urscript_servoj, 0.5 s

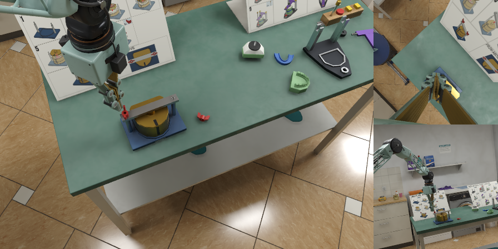R joints -37 53 78 0 49 -93, 771 557 141, -1 0 -100, 77 64 -1, 0. Torso joints 227. Camera 756 63 832, 21 45 -87, 91 -41 1
servoj([-0.6443, 0.9301, 1.3655, 0.0020, 0.8537, -1.6184])
rq_move(255)
set_torso([0.227])

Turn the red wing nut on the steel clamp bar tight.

servoj([-0.5863, 0.9587, 1.2982, 0.0074, 0.8853, -1.6806])
